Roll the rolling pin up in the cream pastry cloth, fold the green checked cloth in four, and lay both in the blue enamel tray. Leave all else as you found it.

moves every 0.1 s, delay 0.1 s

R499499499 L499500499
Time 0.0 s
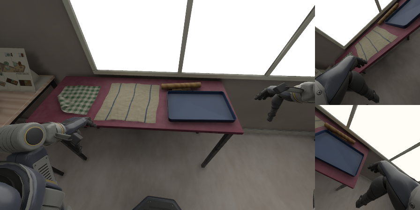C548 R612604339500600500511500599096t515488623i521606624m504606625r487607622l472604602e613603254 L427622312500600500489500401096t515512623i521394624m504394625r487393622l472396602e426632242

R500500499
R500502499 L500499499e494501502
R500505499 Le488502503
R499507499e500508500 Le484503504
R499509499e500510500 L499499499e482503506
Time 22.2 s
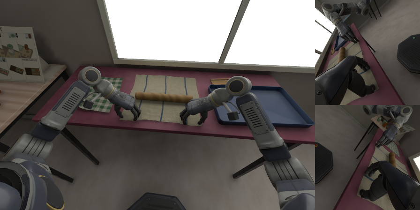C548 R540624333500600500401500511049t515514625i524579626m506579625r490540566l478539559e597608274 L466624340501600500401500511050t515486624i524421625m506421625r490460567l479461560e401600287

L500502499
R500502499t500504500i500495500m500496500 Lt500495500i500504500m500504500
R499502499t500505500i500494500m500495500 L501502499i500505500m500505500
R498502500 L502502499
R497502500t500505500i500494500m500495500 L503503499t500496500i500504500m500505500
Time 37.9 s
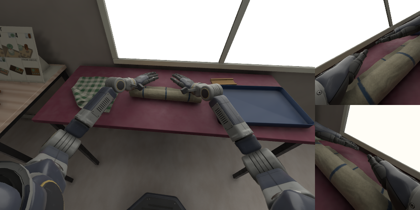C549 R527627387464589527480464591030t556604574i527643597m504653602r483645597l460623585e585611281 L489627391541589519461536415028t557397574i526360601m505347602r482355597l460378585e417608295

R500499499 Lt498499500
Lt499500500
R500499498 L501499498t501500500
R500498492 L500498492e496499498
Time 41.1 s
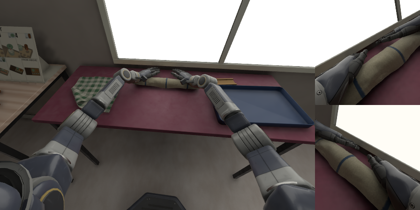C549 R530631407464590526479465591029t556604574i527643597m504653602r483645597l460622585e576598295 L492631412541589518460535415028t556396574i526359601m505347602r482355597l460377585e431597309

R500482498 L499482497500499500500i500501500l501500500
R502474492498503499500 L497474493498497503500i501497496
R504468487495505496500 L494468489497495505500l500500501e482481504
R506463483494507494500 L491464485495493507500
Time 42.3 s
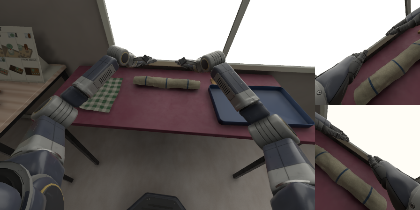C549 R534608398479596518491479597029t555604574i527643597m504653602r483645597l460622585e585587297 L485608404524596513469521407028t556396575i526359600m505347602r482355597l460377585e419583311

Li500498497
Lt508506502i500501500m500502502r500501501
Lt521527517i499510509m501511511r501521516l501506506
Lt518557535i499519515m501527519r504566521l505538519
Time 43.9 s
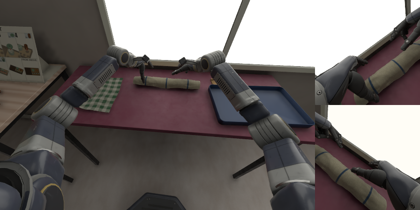C549 R534608398479596518491479597077t555522623i524611622m506616624r489548596l472552593e585587297 L485608404524596513469521407096t515512623i524396625m506393625r490460566l479461560e419583311

Rt465466500l506487471
Rt487487497l504500489
Rt494495498r500500496l502501496
Rt495508500i500495501m500495500 L500499498t500490501i500504500m500505500
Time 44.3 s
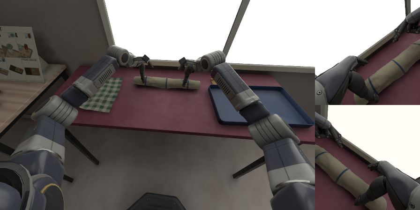C549 R534608398479596518491479597096t518488623i524606624m506607625r490540569l478539561e585587297 L485608404524596513469521407096t515512623i524396625m506393625r490460566l479461560e419583311

R501499496500498499500t497512501i500488501m500487500 L503499493500501501500t500482501i500512500m500513500
R502498491500496499500t499512501i500488501m500487500 L507499485500503502500t500483501i500511500m500513500
R505498485499494498500t500509501i500488500m500487500 L512498474499505503500t500486500m500513500
R508497480498491496500i500488500m500488500 L517497465499506504500t500488500i500508499m500512500e493499497
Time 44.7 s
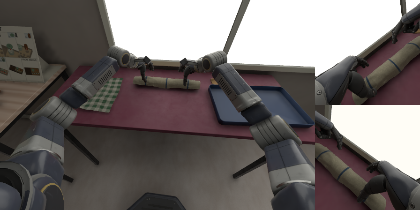C549 R536607394480597517485480597077t515501625i524593625m506593625r490540567l479539560e588588296 L488607397522597512465519408071t515494624i523408625m506407625r490460566l479461560e417583310

R508497477498490496500i500488500m500488500 L520497460499507504500t500494500i500512500m500512500
R508497477498489496500t500503498i500490500m500489500 L520497459498508504500t500495500i500512500m500511500
R507497477498489495500t500508499i500495500m500495500 L521497458498509505500t500495500i500501500m500501500l500500499
R507497476498489495500t500510500i500497500m500497500 L520497458499509505500t500498500i500502500m500502500
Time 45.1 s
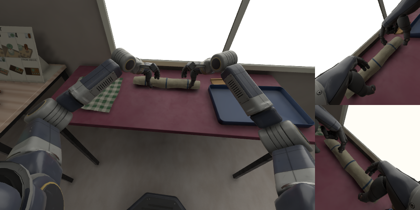C549 R539606383485598511466485593056t515509624i524580625m506579625r490540567l479539560e593589292 L498606377516598507451514414051t515484624i523418625m506419625r490460566l479461560e415583309

R508497476497489496500t500502500i500497500m500498500e512497493 L520497458498508505500t500497500i500503500m500502500e501495502
R508497477497489496500t500506500i500495499m500495499r500501498l500500498e512496493 L520497458498508505500t500492499i500508499m500507499r500500497l500499498e503493504
R508497477498489495500t500501500i500499500m501500500r500500499l500499500 L521497458498508505500t500499500i500501500m500501500r501500500l500500501e505494505
R508497476498489495500t500508500i500497500m500497500r500500499l500500499 L521497458498508504500t500502500i500499500m500500501r500500501l500500501e508494506
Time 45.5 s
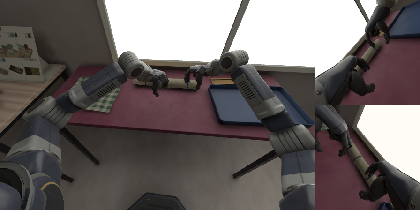C549 R543605373491599505450491586048t515514624i524576625m506577625r490540565l479539559e599588288 L507605359509600504441508420043t515480624i523423625m506423625r490460565l478461559e416581310

R507497476498489496500t500502500i500502501m500502501r500500501l500500501 L521497458499508504500m500498501e511493507
R507497477498489496500i500502500 L520497459499508505500e513493508
R507497478498489495500 L519497460498508505500e514494508
R506497479498490496500 L518497463498508504500e515493508
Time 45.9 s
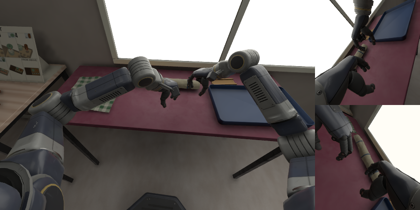C549 R546604364497600502437496577047t515516624i524578625m506578625r490540566l479539560e603588285 L514604343503600501432503427048t515484624i523422625m506421626r490460566l478461560e421578313

R505498484498493497500 L514498472499506503500e513493507
R503499490498496498500 L508499482499503502500
R501499495499498499500 L503499491
L500499497500501500500
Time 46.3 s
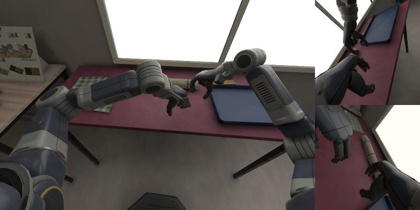C549 R548604359500600500431500573047t515516624i524578625m506578625r490540566l479539560e604587283 L519604334500600500428500431048t515484624i523421625m506421626r490460566l478461560e424576315

hold
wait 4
R499500500 L499500500
hold
hold
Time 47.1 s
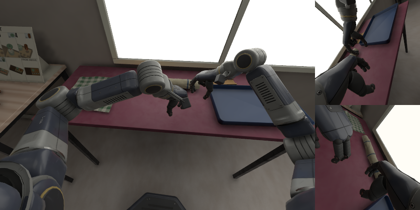C549 R548604359500600500431500573047t515516624i524578625m506578625r490540566l479539560e604587284 L519604335500600500427500431048t515484624i523421625m506421626r490460566l478461560e424576315

hold
B500502500
B502508500
B503516501
R497499500 B505525501
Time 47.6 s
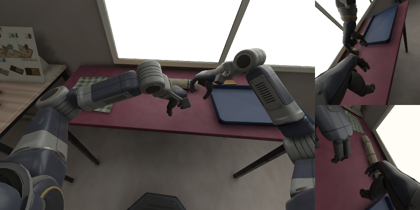C548 R548604360499600500431500573048t515516624i524578625m506578625r490540566l479539560e602587285 L518604335499600500427500431048t515484624i523421625m506421626r490460566l478461560e422576316

B507533501
B508540501
B509546501
B510552502
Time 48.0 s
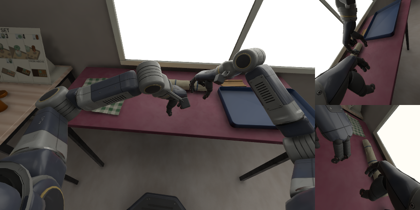C549 R548604359500600500431500572048t515516624i524578625m506578625r490540566l479539560e604587284 L518604335500600500427500431048t515484624i523421625m506421626r490460566l478461560e424576315

B511557502
B512561502
B513564502
B513566502
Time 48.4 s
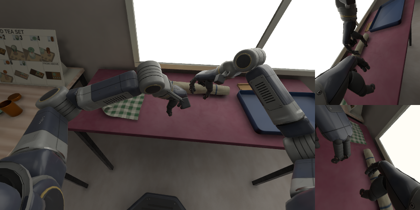C549 R548604359500600500431500573048t515516624i524578625m506578625r490540566l479539560e600587285 L518604335500600500427500431048t515484624i523421625m506421626r490460566l478461560e420576316

B513567502
B513566502
B513565502
B513563502
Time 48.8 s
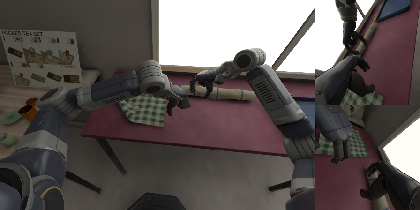C549 R548604359500600500431500573048t515516624i524578625m506578625r490540566l479539560e601587285 L519604335500600500427500431048t515484624i523421625m506421626r490460566l478461560e421576316

B512561502
B511556502
B510551502
B509545502
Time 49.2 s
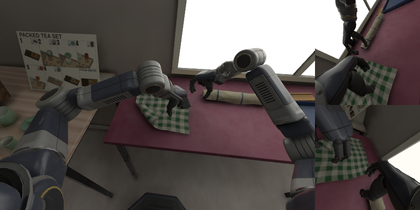C549 R548604359500600500431500573048t515516624i524578625m506578625r490540566l479539560e605587283 L519604335500600500427500431048t515484624i523421625m506421626r490460566l478461560e425576315

B508538501
B506530501
B504523501
B503515500
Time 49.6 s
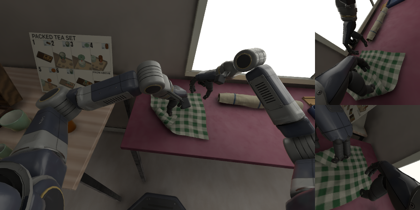C549 R548604359500600500431500573048t515516624i524578625m506578625r490540566l479539560e604587284 L519604334500600500427500431048t515484624i523421625m506421626r490460566l478461560e424576315

B502507500
hold
hold
hold
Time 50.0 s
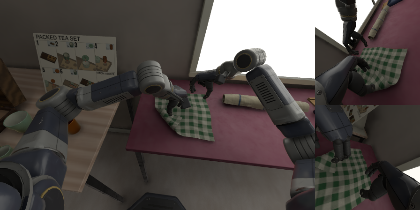C549 R548604359500600500431500573048t515516624i524578625m506578625r490540566l479539560e604587283 L519604335500600500427500431048t515484624i523421625m506421626r490460566l478461560e424576315

hold
hold
R500501498500502500500 L502506500498500502500
R502502496500506500500 L505514500496500504500
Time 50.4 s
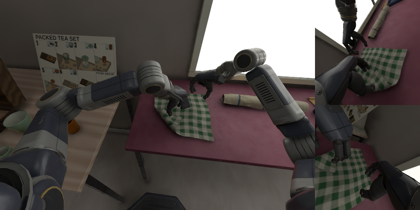C549 R548604359500600500431500573048t515516624i524578625m506578625r490540566l479539560e605587283 L519604335499600500427499431048t515484624i523421625m506421626r490460566l478461560e425576316

R504505494500510500500 L507520500495500505500
R504507492500514500500 L508522501495500506500
R505509491500517500500 L506515501496500505500
R506509491500518500500 L502507500
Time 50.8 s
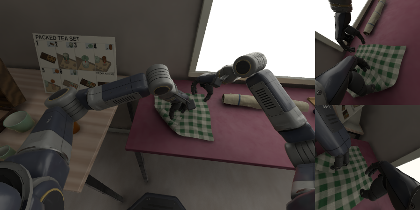C549 R550607357499600500445500584048t515516624i524578625m506578625r490540566l479539560e606591279 L522613335491599492428488432048t515484624i523421625m506421626r490460566l478461560e431578317

R506509490500518499500 L500502499499500501500
R505509490500518499500
R505510490500518500500e502507492
R505510490500518500500e502506493
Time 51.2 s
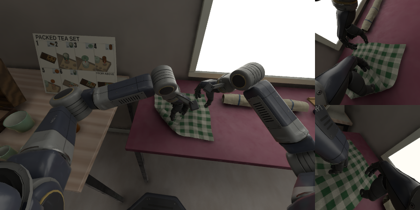C549 R553612352500600500474500597048t515516624i524578625m506578625r490540566l479539560e607595275 L522614335489599490428486432048t515484624i523421625m506421626r490460566l478461560e432578317

R506512489500518500500
R507514489500518499500
R507516488500516499500
R507517488500514500500
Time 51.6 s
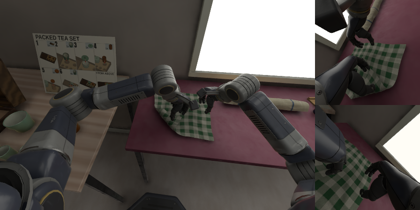C549 R556618348500600500501500600048t515516624i524578625m506578625r490540566l479539560e607600271 L522614335490599490428486432048t515484624i523421625m506421626r490460566l478461560e432578317

R505515491500510500500
R502511495500505500500
R500507497499502500500
R500503499
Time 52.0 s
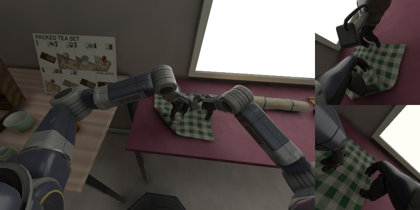C549 R558623345500600500511500599047t515516624i524578625m506578625r490540566l479539560e606604268 L522614335490599490428486432048t515484624i523421625m506421626r490460566l478461560e432578317

hold
Rt500499500
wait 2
L499504500
Rt499499500 L499508500
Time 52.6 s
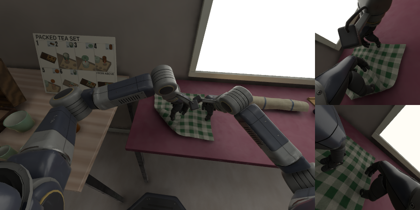C549 R558623346500600500511500599048t515515624i524578625m506578625r490540566l479539560e606604268 L522615336490599490428486432048t515484624i523421625m506421626r490460566l478461560e432578317

L500512499e497505498
L500515499e497505498
R500503499500500500500m500501501 L498513498
L495509497
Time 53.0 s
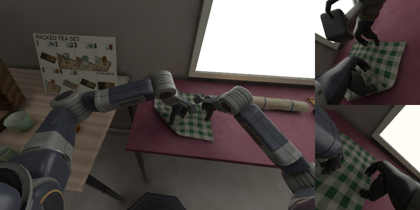C549 R558623346500600500511500599048t515515624i524578625m506578625r490540566l479539560e606604268 L522620335489599490428486432048t515484624i523421625m506421626r490460566l478461560e431581316

L490505493
L484501489
L478500486
L474501483
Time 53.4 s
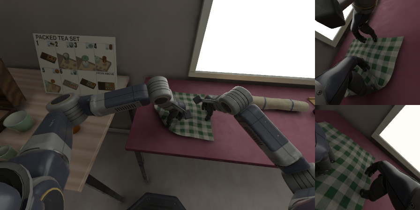C548 R558623346500600501512499599048t515515624i524578625m506578625r490540566l479539560e606604268 L516622332490599491428486432048t515484624i523421625m506421625r490460566l478461560e424583314

Rm500502500 L473500482500500500500e473503487
L473500482e474502486
L473500482m500501499e475504485
Rm500502501 L473500483e474505483
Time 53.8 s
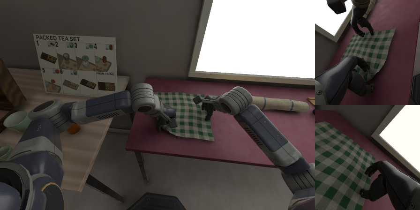C548 R558623346500600500512500599048t515515624i524578625m506578625r490540566l479539560e606604268 L503622323490599491428487432048t515484624i523421625m506421625r490460566l478461560e412585307

L474500483e475503482
L474500483m500501500e476502480
L473500482e475504477
L474499483m500500501e476501477
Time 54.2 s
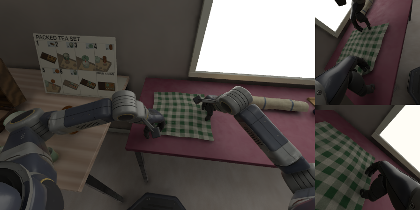C548 R558623346500600500512500599048t515515624i524578625m506578625r490540566l479539560e606604268 L493622317490599491428487432048t515484624i523421625m506422625r490460566l478461560e401587297

Rt500499501 L476496484i500501500
L479492487
Rm500502501 L486486493500499500500
R500503499 L494483501500496500500
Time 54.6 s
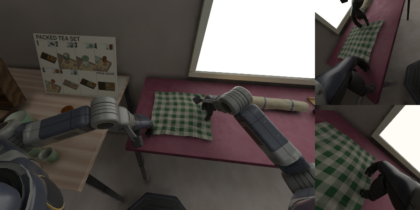C548 R558623346500600500512500599048t515516625i524578625m506578625r490540566l479539560e606604268 L483619311490599491428487432048t515484624i523422625m506422625r490460566l478461560e393586289

L502486513501492500500
L509491524502488499500
L513495530503485499500
Rt500498500 L514498534503484499500e519494522
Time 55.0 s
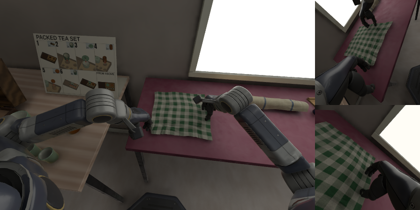C548 R558623346500600500512500599048t515516625i524578625m506578625r490540566l479539560e606604268 L484614318493599492439489422048t515484624i523422625m506422626r490460566l478461560e398583296

L515499535503483498500e520494521
L515499535504482498500
Rt500498499 L515499535504483499500
L515500535504483499500
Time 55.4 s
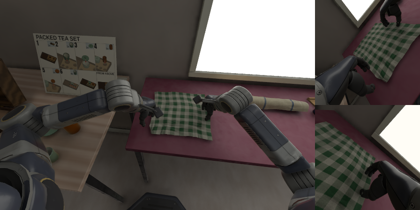C548 R558623346500600500512500599048t515516625i524578625m506578625r490540566l479539560e606604268 L491614334497600495461494408048t515484624i523422625m506422626r490460566l478461560e408581306

L514500533504483498500
L513499530503485498500e522495514
Rm500503501 L510499522502489499500
L506499513502493500500
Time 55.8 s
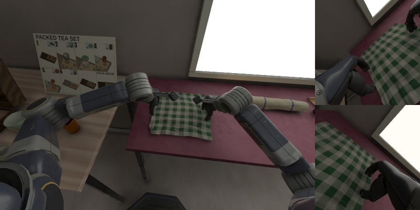C549 R558623346500600501512499599048t515515624i524578625m506578625r490540566l479539560e606604268 L497614349500600499484499401048t515484624i523422625m506422626r490460566l478461560e417580312

Rt500499501 L502500505
L500500501
hold
hold
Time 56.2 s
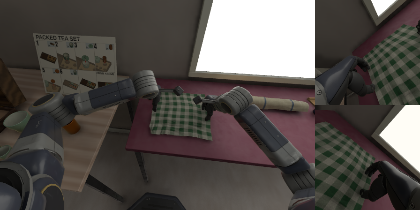C548 R558623346500600500512500599048t515515624i524578625m506578625r490540566l479539560e606604268 L498614351500600500489500401048t515484624i523422625m506422626r490460566l478461560e419580312

hold
Rm500503501
L501500499
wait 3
L500503500
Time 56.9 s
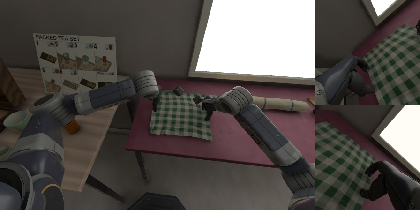C548 R558623346500600500512500599048t515515625i524578625m506578625r490540566l479539560e606604268 L498614351500600500488500401048t515484624i523422625m506422626r490460566l478461560e419580312

Rt499498500 L501508500500499500500
L502514500
L503518500501499499500
L502517500
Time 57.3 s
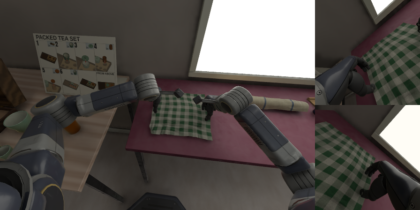C548 R558623346500600500512500599048t515515624i524578625m506578625r490540566l479539560e606604268 L499619351500600500489500401048t515484624i523422625m506422626r490460566l478461560e419583312

L501513500500499500500
L500508500
L500504500
Le500497501
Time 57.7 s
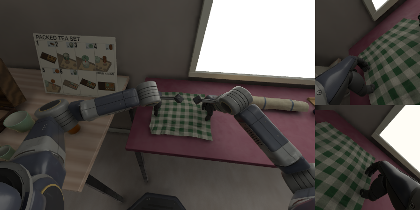C548 R558623346500600501512499599048t515515624i524578625m506579625r490540566l479539560e606604268 L499623352500600501491501400047t515484624i523422625m506422625r490460566l478461560e420585311

Lm500499500
Rt500498500
Lt500500501
hold
Rt500504500i500495500m500496500 Lt500495500i500505500m500504500
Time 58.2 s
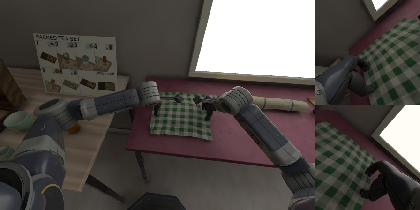C548 R558623346500600501512499599048t515515624i524578625m506579625r490540566l479539560e606604268 L499623352500600500491500400048t515484624i523422625m506422625r490460566l478461560e420584312

Rm500495500 L500503499t500495500
Rt500505500i500495500m500495500
Ri500495500m500495500 Lt500495500i500504500m500504500
Rt500504500i500495500m500495500 Li500504500m500504501
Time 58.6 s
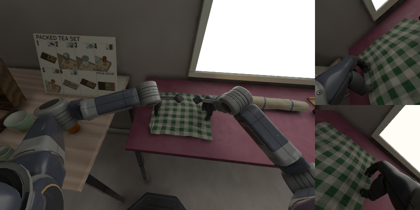C548 R558623346500600500512500599040t515518624i524573625m506573625r490540566l479539560e606604268 L499623352500600500491500400040t514482624i523427625m506427625r490460566l478461560e420584312

Rt500504500i500495500m500495500 Lt501495500i500504500m500504501
Rt500505500i500495500m500495500 Lt501495500i500504500m500504500
Rt500505500i500495500m500495500 Lt501495500i500504500m500505500
Rt500506500i500495500m500496500 Lt500495500i500504500m500505500
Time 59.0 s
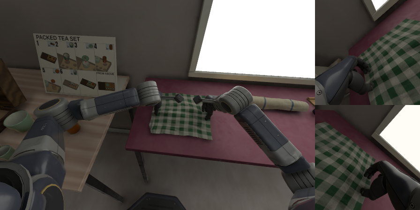C548 R558623346500600500512500599032t515520625i524566625m506567625r490540566l479539560e606604268 L499623352500600500491500400032t515479625i523432625m506432625r490460566l478461560e420584312

Rt500506500i500495500m500496500 Lt500495500i500505500m500504500
Rt500506500i500495500m500496500 Lt500494500i500504500m500505500
Rt500506500i500495500m500496500 Lt501494500i500505500m500505500
Rt500507500i500495500m500496500 Lt501494500i500505500
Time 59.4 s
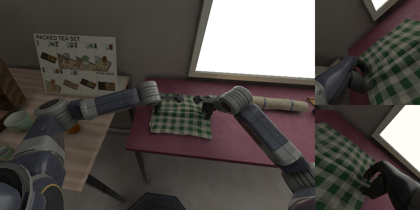C548 R558623346500600500512500599023t515524625i524561626m506562625r490540566l479539560e606604268 L499623352500600500491500400022t514475625i523437625m506438625r490460566l478461560e420584312

Rt500507500i500494500m500496501 Lt501494500i500505500m500505500
Rt500507500i500494500m500496501 Lt501494500i500505500m500505500
Rt501507500i500494500m500495500 Lt501494500i500505500m500505500
Rt501507500i500494500m500494500 Lt500493500i500505500m500505500
